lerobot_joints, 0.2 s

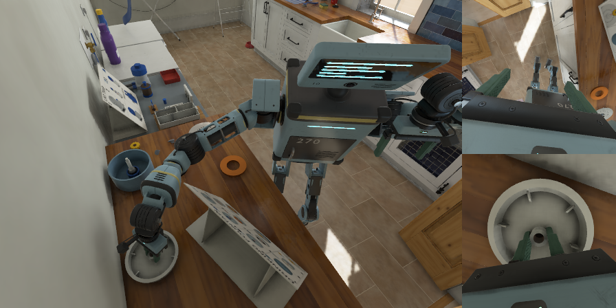R joints 84 58 -53 56 -113 83 -158, 569 -608 20, 19 -9 -98, -48 -88 -1, 30. L joints 149 38 -83 113 132 -104 83, 320 147 345, 0 0 -100, 0 -100 0, 110. Torso joints 460. Base. Camera 845 -301 868, -67 -7 -73, -9 100 -1
{"right_j1.pos": 83.7, "right_j2.pos": 58.3, "right_j3.pos": -52.7, "right_j4.pos": 56.3, "right_j5.pos": -113.2, "right_j6.pos": 82.8, "right_j7.pos": -158.4, "right_grip.pos": 28, "left_j1.pos": 148.6, "left_j2.pos": 38.2, "left_j3.pos": -82.6, "left_j4.pos": 113.3, "left_j5.pos": 131.7, "left_j6.pos": -104.4, "left_j7.pos": 82.8, "left_grip.pos": 100, "t1.pos": 460.4, "forward.pos": 0.0, "left.pos": 0.0, "turn_left.pos": 0.0}

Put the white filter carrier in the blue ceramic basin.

{"right_j1.pos": 84.2, "right_j2.pos": 58.4, "right_j3.pos": -52.6, "right_j4.pos": 56.5, "right_j5.pos": -113.2, "right_j6.pos": 83.5, "right_j7.pos": -158.4, "right_grip.pos": 0, "left_j1.pos": 148.6, "left_j2.pos": 38.3, "left_j3.pos": -82.6, "left_j4.pos": 113.3, "left_j5.pos": 131.7, "left_j6.pos": -104.4, "left_j7.pos": 82.8, "left_grip.pos": 100, "t1.pos": 460.4, "forward.pos": -0.2, "left.pos": -0.1, "turn_left.pos": 0.0}
